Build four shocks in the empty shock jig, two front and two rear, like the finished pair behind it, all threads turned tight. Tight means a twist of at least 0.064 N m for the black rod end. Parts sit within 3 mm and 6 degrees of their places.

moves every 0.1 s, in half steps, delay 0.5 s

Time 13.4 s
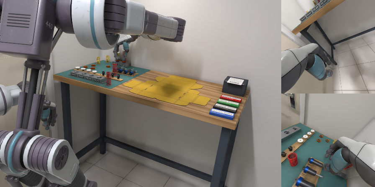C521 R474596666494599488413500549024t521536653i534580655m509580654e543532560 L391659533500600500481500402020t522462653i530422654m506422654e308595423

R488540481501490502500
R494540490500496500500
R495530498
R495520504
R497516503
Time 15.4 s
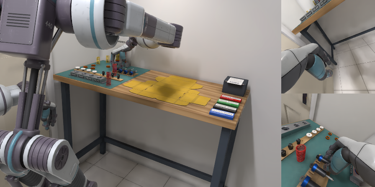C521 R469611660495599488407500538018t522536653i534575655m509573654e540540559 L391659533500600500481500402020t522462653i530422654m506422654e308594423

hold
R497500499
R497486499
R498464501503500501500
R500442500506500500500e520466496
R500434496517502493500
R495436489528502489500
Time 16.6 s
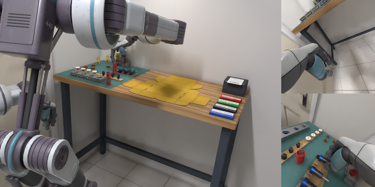C521 R469601660497600493408500538014t522539653i533574655m510573654e545534557 L391659533500600500481500402020t522462653i530422654m506422654e308595423

R463502442535502486500
R460504441535502486500
R461506442535504486500
R462502444534504484500
R462504444534504484500
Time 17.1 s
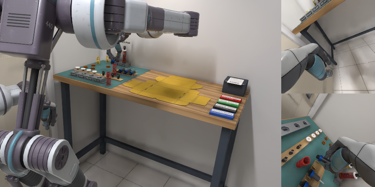C521 R464593652512596525409501541014t522539653i533574655m510573654e557523548 L391659533500600500481500402020t522462653i530422654m506422654e308594423

R462502444536504483500e488554498
R462506444535504481500
R462504444535504481500
R462506444534504482500
R463506446535504481500e462558513
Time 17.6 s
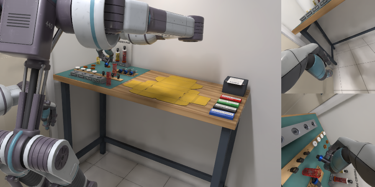C521 R455593638526581552410500544014t522539653i533574655m510573654e561530543 L391659533500600500481500402020t522462653i530422654m506422654e308594423

R460506445535502481500e456554518
R462506444535504481500e452556520
R463508446533504480500
R465508452531504481500
R471506460528504484500
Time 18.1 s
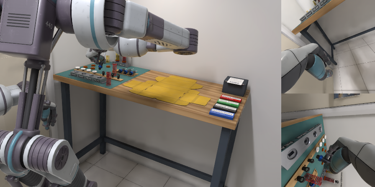C521 R445593624539556573412500547014t522539653i533574655m510573654e556545544 L391659533500600500481500402020t522462653i530422654m506422654e308595423

R481504471520504490500
R488502481510502494500e480512508
R494500492505500496500t502523493m498490495
hold
hold
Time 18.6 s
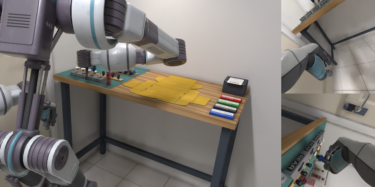C521 R436593610548525584413500549014t522539653i533574655m510573654e544560548 L391659533500600500481500402020t522462653i530422654m506422654e308595423

hold
R500500500
hold
hold
R502514495498486494500
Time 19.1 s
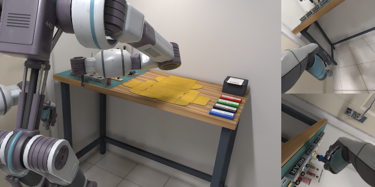C521 R433593606550514586414499551014t522539653i533574655m509573654e539564549 L391659533500600500481500402020t522462653i530422654m506422654e308595423

R502526490494472492500
R505528491494472492500
R504524494495480493500
R501522497e513488495
R500516500e504496498
R498510501e500502500
Re500502500
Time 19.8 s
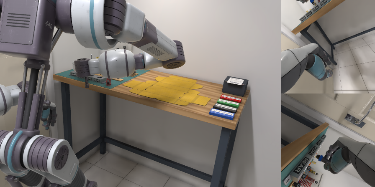C521 R433597605540514591408504540014t522539653i533574655m508573654e544561547 L391659533500600500481500402020t522462653i530422654m506422654e308594423

hold
hold
R500506500
R500510500
R500514500
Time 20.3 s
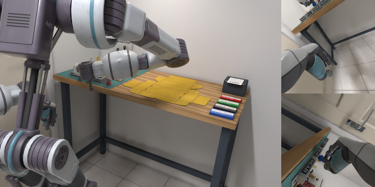C521 R433601604535515593406507534014t522539653i533574655m508573654e548559545 L391659533500600500481500402020t522462653i530422654m506422654e308594423

R500512500t502518495i499491497m500493497
R500508500t500506499i500497499m500497499
Rt500499500i500501500m500501500
hold
Ri500501500m500501500
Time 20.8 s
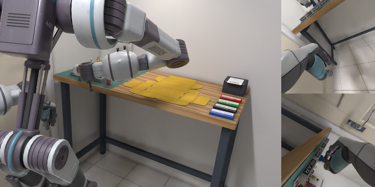C521 R433602604535515593406507534014t522539653i533574655m508573654e547559545 L391659533500600500481500402020t522462653i530422654m506422654e308594423

Rt500500499i500501500m500501500
Rt500498500i500503500m500503500
Rt501496500i499505500m500505500
Ri500504500m500503500
Rt500499500i500503500m500503500
Rt500501500m500502500
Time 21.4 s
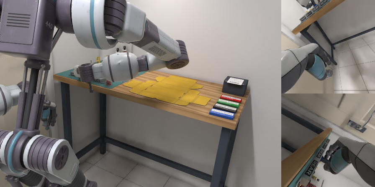C521 R433604604535515593406507534018t521537654i533575655m508574654e547560545 L391659533500600500481500402020t522462653i530422654m506422654e308594423

hold
Rt500502500
hold
Rm501500500
R499498498
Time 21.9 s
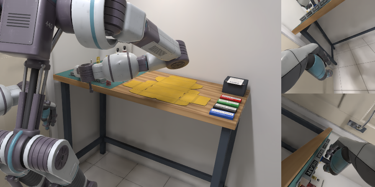C521 R433604604535515593406507534026t522533653i533581655m508579654e547560545 L391659533500600500481500402020t522462653i530422654m506422654e308594423

R497484488
R493466479e499490507
R490446470e496484512
R487430469496500502500i500499500e496478517
R492412482485502506500e502458521
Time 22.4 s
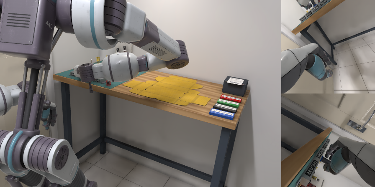C521 R433604604535515593406507534025t522535653i533581655m509580655e547560545 L391659533500600500481500402020t522462653i530422654m506422654e308594423

R503404503472506511500e512434523
R523416529467506514500e529420507
R540442550465506514500e547418489
R556462568463506515500e558420472
R565474579464506517500e558424463
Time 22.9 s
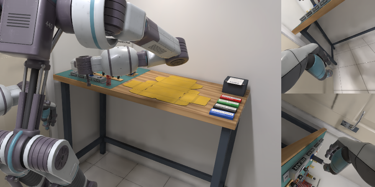C521 R430591598534517592406507534025t522535653i533581655m509580654e547557547 L391659533500600500481500402020t522462653i530422654m506422654e308594423

R569480584464506517500e553432461
R570482586464506517500e545432466
R571482588466506516500
R571482588466506516500
R573482587464506517500
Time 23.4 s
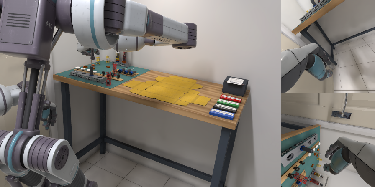C521 R439576609535548580407506537024t522536653i533580655m509580654e556538547 L391659533500600500481500402020t522462653i530422654m506422654e308594423

R573484587465506519500
R573486587465506519500
R571486588465506519500e490470513
R567488585466506518500
R562496578466506518500
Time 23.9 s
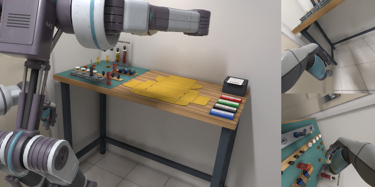C521 R458572630529575559409504540024t522536653i533580655m509580654e566521539 L391659533500600500481500402020t522462653i530422654m506422654e308595423

R552520563465506519500
R540540550466506518500
R524568533468508517500
R514586518469508519500e467550529
R508590508471506519500e469550524
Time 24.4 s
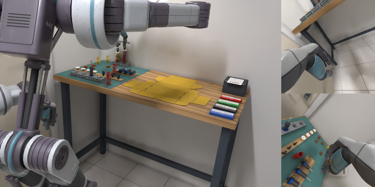C521 R476569652517594530410502544024t522536653i533580655m509580654e565512541 L391659533500600500481500402020t522462653i530422654m506422654e308594423

R504580505474504515500
R501562502482504509500
R501538502491502504500
R500514500496502502500
hold
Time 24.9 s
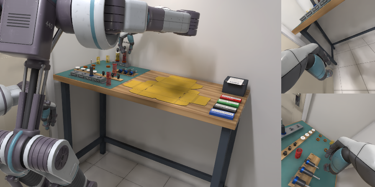C521 R483584661500600500413500549024t522536653i533580655m509580654e556523550 L391659533500600500481500402020t522462653i530422654m506422654e308595423

hold
hold
hold
R490518487500492500500
R482536473500482500500
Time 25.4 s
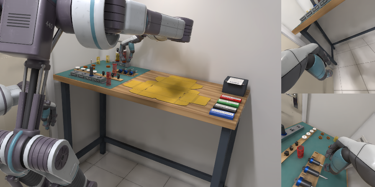C521 R483595661493599488414500551024t522536653i533580655m509580654e551531553 L391659533500600500481500402020t522462653i530422654m506422654e308595423

R477546466500480500500
R480542472500482500500e496518500
R487544479500486500500e494516500
R492540490
R495530498
R494522500
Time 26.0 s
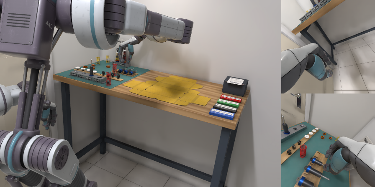C521 R482599658494599488411500546024t522536653i533580655m509580654e550534553 L391659533500600500481500402020t522462653i530422654m506422654e308594423

R494516502
R497514503
R498514501i501503500
Rt499502500i501500501m500499501
Rt499505500i501497501m500496501
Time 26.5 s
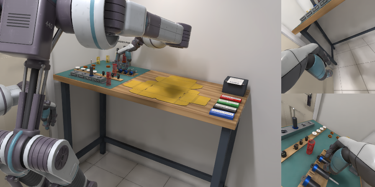C521 R478610653495599487407500537024t522536653i533580655m509580654e549539553 L391659533500600500481500402020t522462653i530422654m506422654e308594423

hold
Rt500507499i500495500m500496500
R500514500t500502499i500500499m500495500
Rm500495500
Rt500504499i499498499m500501500
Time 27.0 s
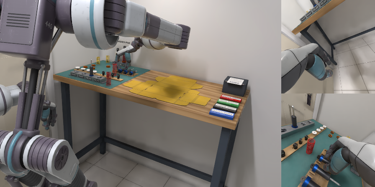C521 R478611654495599488407500537022t522535653i533577654m509579654e548540553 L391659533500600500481500402020t522462653i530422654m506422654e308594423

Rt500514497i499494499m499499499
Rt501523494i498490498m499495498
Rt502527491i498488496m499491496
Rt502525492i498487496
hold
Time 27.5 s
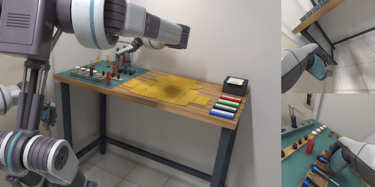C521 R477611654495599488407500537018t522536654i534574654m510573654e548540554 L391659533500600500481500402020t522462653i530422654m506422654e308594423

hold
R502502499m499491496
R502488499
R499464498
R499440498506500498500e517464495
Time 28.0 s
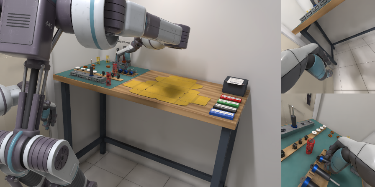C521 R477611654495599488407500537014t521539653i534573655m509574654e548540554 L391659533500600500481500402020t522462653i530422654m506422654e308594423

R498426494518500492500e534450484
R492424490530502488500e546448470
R477438481534502488500e546454466
R460458476536502487500
R446480468535502486500
R436488466535504486500
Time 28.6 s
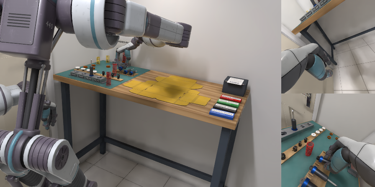C521 R478604654496599489407500537014t521539653i534573655m509574654e550536553 L391659533500600500481500402020t522462653i530422654m506422654e308595423

R429498460535502486500
R424502458535502486500
R422504458535502486500
R421504461535502486500
R421502461537502485500
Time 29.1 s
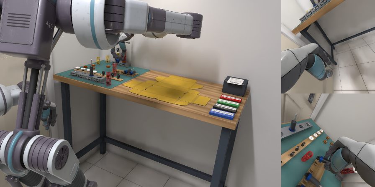C521 R470591650509598519408501539014t521539653i534573655m509574654e560525546 L391659533500600500481500402020t522462653i530422654m506422654e308594423

R423502460537502485500e462554524
R423504460536502483500e452554531
R424504462536504483500t504523493i498487495e443556534
R424506462536504483500e435558537
R424506462536504483500e427556539
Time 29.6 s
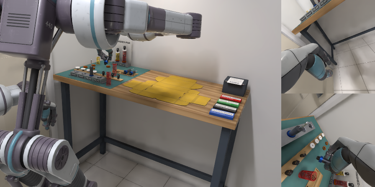C521 R451590641522585547409501542014t521539653i534573655m509574654e559527547 L391659533500600500481500402020t522462653i530422654m506422654e308595423

R424508462535502481500e419554540
R426506461535502481500e414550538
R431510464535504481500e412548534
R438512469535504481500e415542529
R451522477532504483500e426540520
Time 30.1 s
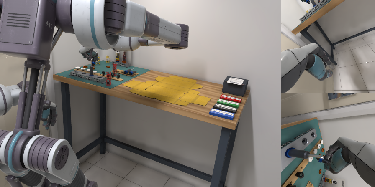C521 R431590631535562571410500544014t521539653i534572655m509574654e546541555 L391659533500600500481500402020t522462653i530422654m506422654e308595423

R464532480526502485500e440536512
R478528488518502491500
R486516493511500495500
R495506498
R497502499501500497500
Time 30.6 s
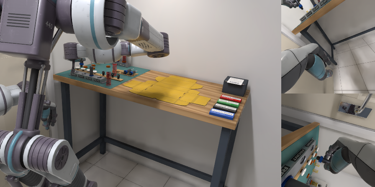C521 R413591623545530584412500547014t521539653i534572655m509574654e524554564 L391659533500600500481500402020t522462653i530422654m506422654e308595423

Ri497486494
hold
hold
R501506497501488502500
R502512495500476504500
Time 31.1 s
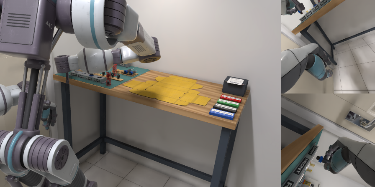C521 R407596620547514587412499548014t521539653i534572655m509574654e515560565 L391659533500600500481500402020t522462653i530422654m506422654e308595423

R504516494500472504500e553476487
R503514497500474504500e547476489
R501514497501482502500e529488492
R500514500e513500495
R500512500e501504497
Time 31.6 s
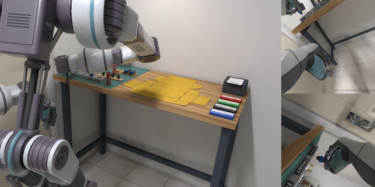C521 R407596620545514588411500545014t521539653i534572654m509574654e516560565 L391659533500600500481500402020t522462653i530422654m506422654e308595423

R500512500
hold
hold
R500500500
hold
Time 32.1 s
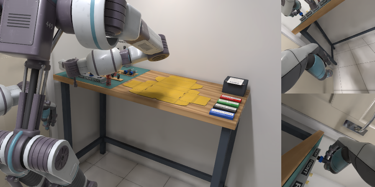C521 R407600619528514595404497529014t521539653i534572654m509574654e525557563 L391659533500600500481500402020t522462653i530422654m506422654e308595423

hold
R500506500
R500510500
R500514500
R500512500t503518495i498489496m500493497
R499508498t501506499i499496499m500498499
Rt500499500i500501500m500501500
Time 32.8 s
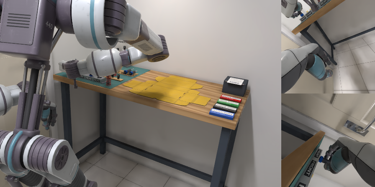C521 R407602619528514595404497529014t521539653i534572654m509574654e525557562 L391659533500600500481500402020t522462653i530422654m506422654e308595423

hold
Ri500501500m500501500
Rt501500500i500501500m500501500
Rt501498500i500503500m500503500
Rt501496500i500505500m500504500
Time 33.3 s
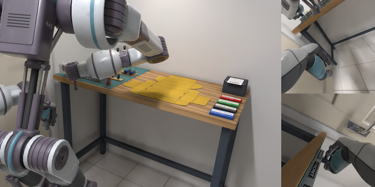C521 R407604619528514595404497529015t521538653i534572654m509574654e524559562 L391659533500600500481500402020t522462653i530422654m506422654e308595423

Ri500504500
Rt500499500i500504500
Rt500501500m500501500
Rt500502500
Rm500501500
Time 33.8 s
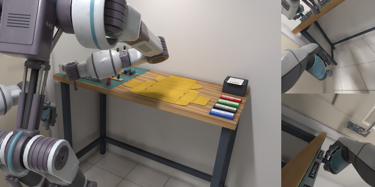C521 R407605619528514595404497529020t521536654i534576655m509577654e524559561 L391659533500600500481500402020t522462653i530422654m506422654e308595423

hold
hold
hold
hold
hold
R498484490
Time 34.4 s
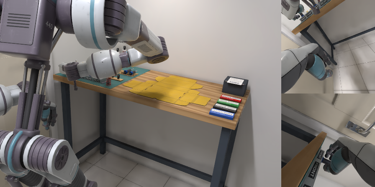C521 R407605619528514595404497529025t522535654i534580655m509580654e524559561 L391659533500600500481500402020t522462653i530422654m506422654e308595423

R493464479e499486507
R491444467498500501500e498478510
R490434465494502502500e496474512
R496418480484504504500e504458516
R504410498472504510500e515442515
R525428513464506513500e536438504
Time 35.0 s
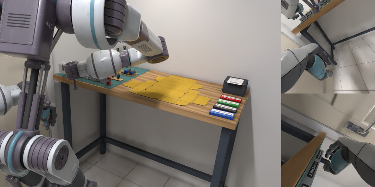C521 R406602618528514595404497529025t522535654i534580655m509581654e524559561 L391659533500600500481500402020t522462653i530422654m506422654e308595423

R545456525463506511500
R564482534464506513500t500501500
R576496542464506513500
R584508546462504513500e581454456
R587510548462504513500e579448455
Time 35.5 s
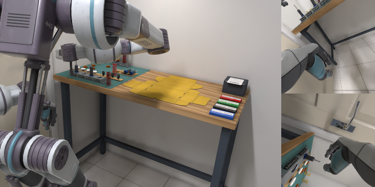C521 R406583613529530591405497531025t522535654i534580655m509581654e526549565 L391659533500600500481500402020t522462653i530422654m506422654e308595423

R589514548463506515500e572452453
R587514548465506514500
R587514548465504514500
R589516548463504515500
R589516548463506515500
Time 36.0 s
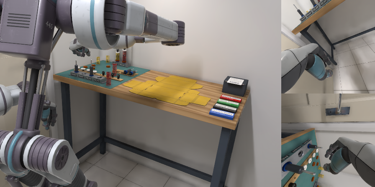C521 R424582622528561574407498537024t522536654i534580655m509581654e543537558 L391659533500600500481500402020t522462653i530422654m506422654e308594423

R589516548463506515500
R588516550463506515500
R590514550464506517500
R587516548464506517500
R586518547464506517500
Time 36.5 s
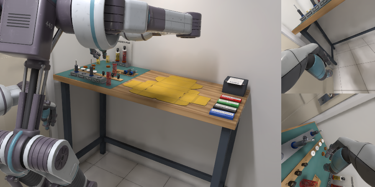C521 R447587633521584549409498541024t522536654i534580655m509581654e559525547 L391659533500600500481500402020t522462653i530422654m506422654e308594423

R586518547466506518500e492524508
R586518547466506518500e486528512
R579516545467504516500e475528523
R567516537471504514500e470526527
R547512526482504508500
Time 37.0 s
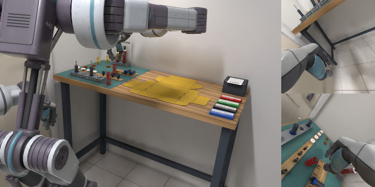C521 R470591645509598519412499547024t522536654i534580655m509581654e564519542 L391659533500600500481500402020t522462653i530422654m506422654e308595423

R528504515491502504500
R511502506496500502500
hold
R500500500
hold
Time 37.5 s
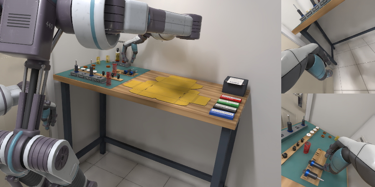C521 R490596655494599491414499550024t522536654i534580655m509581654e559527546 L391659533500600500481500402020t522462653i530422654m506422654e308595423

hold
R492518486499494498500
R483534475499486498500
R478546468500482500500
R480542472500482500500
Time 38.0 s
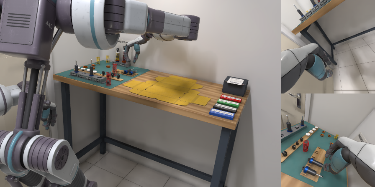C521 R492596656492599488414500551024t522536654i534580655m509581654e557528548 L391659533500600500481500402020t522462653i530422654m506422654e308595423

R486542477e496516500
R494538490500496500500e494512502
R497528499
R494524500
R494516502
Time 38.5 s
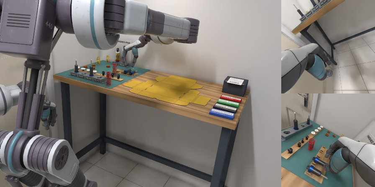C521 R489603651494599488409500542024t522536654i534580655m509581654e557531548 L391659533500600500481500402020t522462653i530422654m506422654e308595423

R497514503
R498512501
Rt499503499i500499500m500499500
Rt499506499i500495500m500496500
Rt499506500m500496501
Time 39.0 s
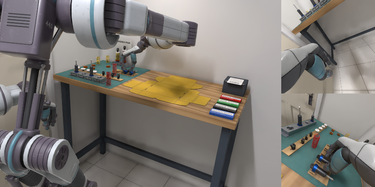C521 R487611649495599487408500539024t522536654i534580654m509581654e556535548 L391659533500600500481500402020t522462653i530422654m506422654e308594423

Ri500495500
Rt499506499i500495500m500496500
Rt499505499i500499500m500495500
Rt499503499m500495500
Rt499504499i500498500m500500499
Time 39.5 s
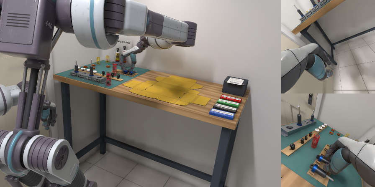C521 R487611649495599487408501539022t522536654i534578655m509578654e555536548 L391659533500600500481500402020t522462653i530422654m506422654e308594423

Rt500513497i499494499m500497498
Rt501522494i498490497m500494497
Rt502528491i498488496m499490496
hold
Ri498488496m499490496
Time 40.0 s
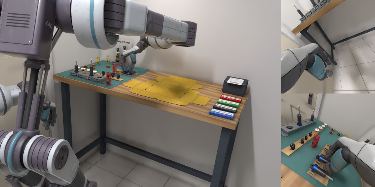C521 R487611649496599487408501539018t522536654i534575655m509573655e555535548 L391659533500600500481500402020t522462653i530422654m506422654e308594423

hold
hold
R498500501
R498488501
R498464501
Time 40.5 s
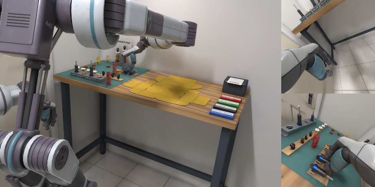C521 R487611649496599487408501539014t522539654i534573655m509573654e555535548 L391659533500600500481500402020t522462653i530422654m506422654e308594423

R500440500506500498500e517466493
R498424496517500493500e531450481
R497422493528502489500e543446467
R492426486533502486500e545448458
R487438479535502486500e543452456
R479452470535502486500
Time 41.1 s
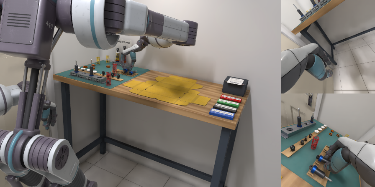C521 R487606649495599488408501539014t522539653i534573655m509573654e556535548 L391659534500600500481500402020t522462653i530422654m506422654e308594423

R470470458535502486500
R458484446535502486500
R451494438535502486500
R448502433534502484500
R448504433534502484500
